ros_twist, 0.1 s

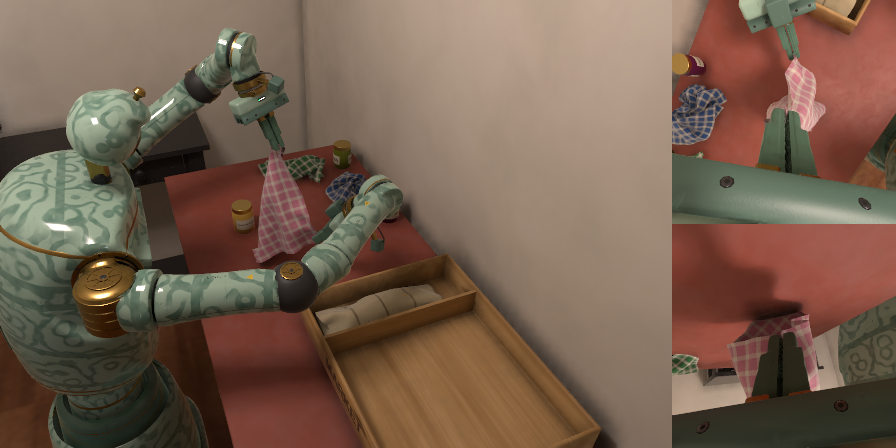R 554 -64 116, -50 49 -72, -71 -70 1, 2. L 493 23 329, 27 -21 -94, -94 -27 -21, 2. Base. Camera 239 -1020 906, 28 75 -60, 93 -35 -1

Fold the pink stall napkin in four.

right_twist: {linear: {x: 0.033, y: -0.045, z: 0.064}, angular: {x: -0.30, y: -0.32, z: -0.42}}
right_gripper: {position: 0.003}
left_twist: {linear: {x: 0.036, y: 0.029, z: -0.011}, angular: {x: -0.02, y: 0.11, z: 0.60}}
left_gripper: {position: 0.003}
cmd_vel: {linear: {x: 0.000, y: 0.000}, angular: {z: 0.00}}
